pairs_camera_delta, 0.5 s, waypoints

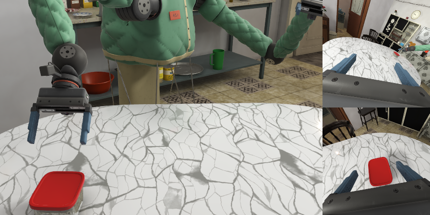R -238 70 804, -3 91 -41, -100 -1 4, 110. L 571 -342 1300, -35 54 -77, -93 -30 21, 110. Camera 570, -1 -91 -41

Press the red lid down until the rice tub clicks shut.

R: position x=+0 y=-1 z=+1 rotation rx=+0.0 ry=-0.1 rz=+0.1 | L: position x=+0 y=-1 z=+1 rotation rx=-0.1 ry=+0.0 rz=+0.0
